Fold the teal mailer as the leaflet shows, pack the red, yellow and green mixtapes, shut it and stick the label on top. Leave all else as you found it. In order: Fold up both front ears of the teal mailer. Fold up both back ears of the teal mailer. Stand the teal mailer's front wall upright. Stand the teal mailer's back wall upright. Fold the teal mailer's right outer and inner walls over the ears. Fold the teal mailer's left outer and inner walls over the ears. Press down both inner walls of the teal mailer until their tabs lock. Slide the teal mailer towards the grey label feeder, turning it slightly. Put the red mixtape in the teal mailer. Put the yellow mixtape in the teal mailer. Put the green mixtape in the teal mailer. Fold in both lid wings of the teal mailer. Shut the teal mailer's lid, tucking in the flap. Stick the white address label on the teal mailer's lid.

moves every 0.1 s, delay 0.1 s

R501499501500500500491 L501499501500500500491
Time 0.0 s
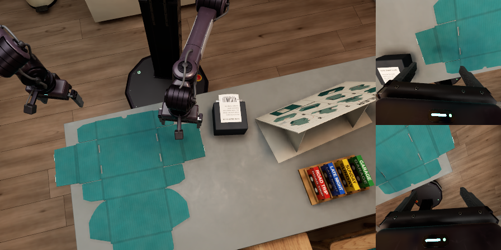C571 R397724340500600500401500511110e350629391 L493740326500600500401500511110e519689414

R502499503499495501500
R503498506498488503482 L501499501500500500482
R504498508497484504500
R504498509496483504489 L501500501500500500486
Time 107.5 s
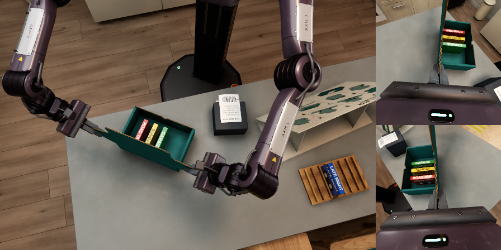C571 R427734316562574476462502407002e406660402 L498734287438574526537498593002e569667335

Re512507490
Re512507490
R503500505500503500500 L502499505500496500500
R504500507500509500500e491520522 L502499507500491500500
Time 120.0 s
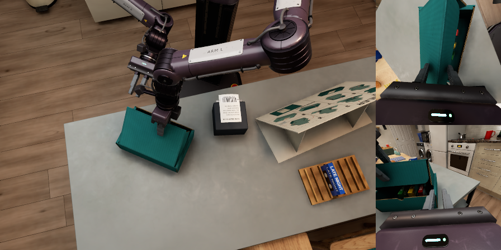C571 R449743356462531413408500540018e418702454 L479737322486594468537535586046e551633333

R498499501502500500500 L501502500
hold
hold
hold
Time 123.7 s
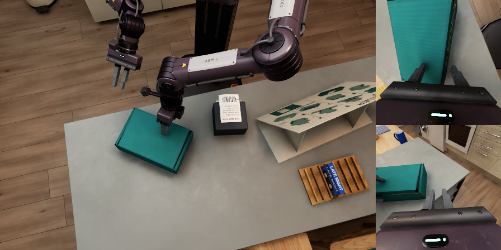C571 R436738361469562428408500539018e401682464 L482752329491597478538524589065e549642333

L501507502513500494500
L501504501508500497500
hold
hold
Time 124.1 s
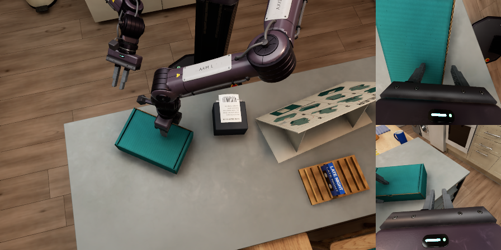C571 R436738361469562427408500539018e401682464 L482754329497600493539508592065e547645334

hold
L513486503498498500500
Re499500499 L527473505494495501496e525479494
L539476505490492502500e535480494
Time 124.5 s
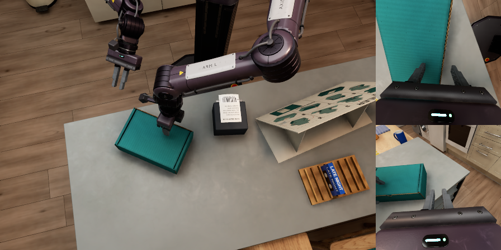C571 R436738360470562428408500539018e401682464 L485750329497599490537510592065e549643333

L549486507488491502500e536487496
L553491508488490503500e536491498
L553493508488490502495
R501499500 L552493507487490502500
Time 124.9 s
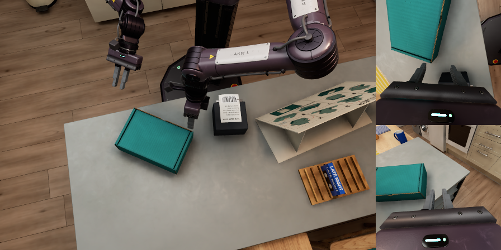C571 R436738361469562428408500539018e400682464 L507743333496596472523528593056e566636332

L552494507487490502495
L552493507487490502500e523498503
L552493507487490502500e518499503
L553494508487489502500e513505502
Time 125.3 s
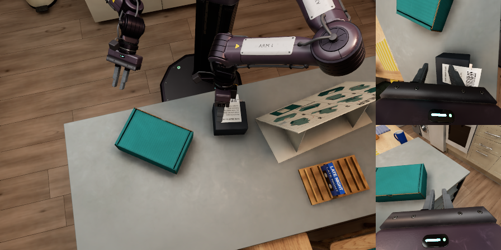C571 R436738360469562428408500539018e400682464 L530740335498588453507547588051e579635333

L549494507488490502500e507508500
L529496504493494501500e501506499
L510499502e498503498
L502500500499500499500e497502498
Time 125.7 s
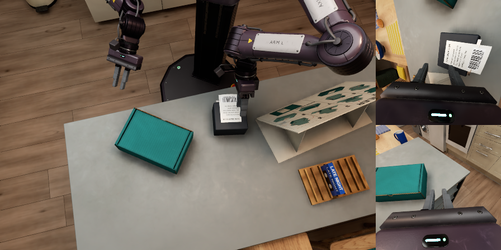C571 R437738360469562428408500539018e400682464 L546738338502581442496558581051e583637333

L500500500
hold
B499499500
B493493500
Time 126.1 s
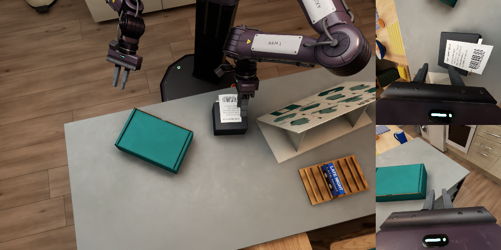C571 R436738360469562428408500539018e400682464 L546739338502581441497559581051e583637333

B482484500
B472475500
B467470499
B469471499
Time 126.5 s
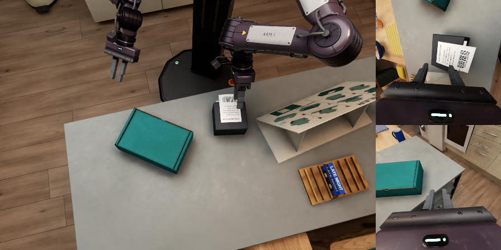C571 R433738371469562428408500539018e397682473 L542739348502581441496559581051e579638342

B477479500
B489491500
hold
hold
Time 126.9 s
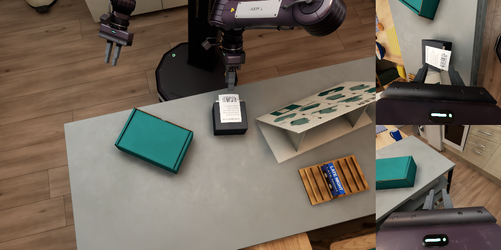C571 R428738384469561427408501539018e393682486 L537738361502580440497560580051e574637355

hold
hold
hold
hold
